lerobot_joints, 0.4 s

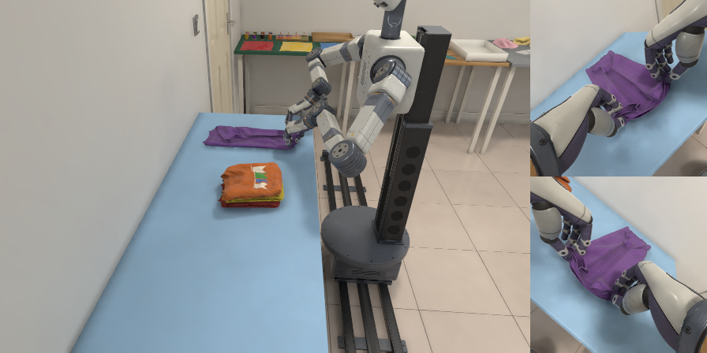R joints 59 45 -97 136 11 -75 91, 393 -61 32, 8 17 -98, 97 22 11, 2, tips 16 41 122, 21 58 124, 4 59 125, -13 56 122, -28 58 109. L joints 39 47 -74 136 13 -72 71, 397 70 33, 6 -17 -98, -95 29 -11, 0, tips 16 -43 122, 21 -57 125, 4 -55 125, -12 -52 122, -28 -54 109. Torso joints 653. Base. Camera 428 1546 816, 5 -83 -55, -100 -7 1
{"right_j1.pos": 59.2, "right_j2.pos": 44.8, "right_j3.pos": -97.2, "right_j4.pos": 136.5, "right_j5.pos": 10.6, "right_j6.pos": -75.0, "right_j7.pos": 91.1, "right_grip.pos": 2, "right_thumb_x.pos": 16.1, "right_thumb_y.pos": 41.4, "right_thumb_z.pos": 121.9, "right_index_x.pos": 20.9, "right_index_y.pos": 58.0, "right_index_z.pos": 124.3, "right_middle_x.pos": 4.1, "right_middle_y.pos": 59.1, "right_middle_z.pos": 124.6, "right_ring_x.pos": -12.6, "right_ring_y.pos": 55.8, "right_ring_z.pos": 121.6, "right_little_x.pos": -27.7, "right_little_y.pos": 57.9, "right_little_z.pos": 109.3, "left_j1.pos": 38.8, "left_j2.pos": 47.1, "left_j3.pos": -74.2, "left_j4.pos": 136.0, "left_j5.pos": 13.1, "left_j6.pos": -71.6, "left_j7.pos": 70.7, "left_grip.pos": 0, "left_thumb_x.pos": 15.9, "left_thumb_y.pos": -42.6, "left_thumb_z.pos": 122.5, "left_index_x.pos": 21.4, "left_index_y.pos": -57.2, "left_index_z.pos": 125.1, "left_middle_x.pos": 4.2, "left_middle_y.pos": -55.3, "left_middle_z.pos": 124.6, "left_ring_x.pos": -12.3, "left_ring_y.pos": -52.3, "left_ring_z.pos": 121.9, "left_little_x.pos": -27.9, "left_little_y.pos": -53.8, "left_little_z.pos": 109.3, "t1.pos": 653.0, "forward.pos": 0.0, "left.pos": 0.0, "turn_left.pos": 0.0}

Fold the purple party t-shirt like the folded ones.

{"right_j1.pos": 66.8, "right_j2.pos": 44.0, "right_j3.pos": -91.2, "right_j4.pos": 135.9, "right_j5.pos": 32.7, "right_j6.pos": -77.3, "right_j7.pos": 86.3, "right_grip.pos": 0, "right_thumb_x.pos": 16.0, "right_thumb_y.pos": 48.6, "right_thumb_z.pos": 119.9, "right_index_x.pos": 20.8, "right_index_y.pos": 53.4, "right_index_z.pos": 123.1, "right_middle_x.pos": 4.1, "right_middle_y.pos": 56.8, "right_middle_z.pos": 123.8, "right_ring_x.pos": -12.6, "right_ring_y.pos": 54.7, "right_ring_z.pos": 121.6, "right_little_x.pos": -27.7, "right_little_y.pos": 57.4, "right_little_z.pos": 109.3, "left_j1.pos": 47.3, "left_j2.pos": 44.2, "left_j3.pos": -69.4, "left_j4.pos": 135.0, "left_j5.pos": 33.2, "left_j6.pos": -80.6, "left_j7.pos": 67.3, "left_grip.pos": 0, "left_thumb_x.pos": 16.2, "left_thumb_y.pos": -51.1, "left_thumb_z.pos": 119.4, "left_index_x.pos": 20.4, "left_index_y.pos": -49.6, "left_index_z.pos": 122.6, "left_middle_x.pos": 4.3, "left_middle_y.pos": -52.5, "left_middle_z.pos": 123.7, "left_ring_x.pos": -12.4, "left_ring_y.pos": -51.6, "left_ring_z.pos": 121.9, "left_little_x.pos": -27.8, "left_little_y.pos": -53.2, "left_little_z.pos": 109.3, "t1.pos": 653.0, "forward.pos": 0.0, "left.pos": 0.0, "turn_left.pos": 0.0}
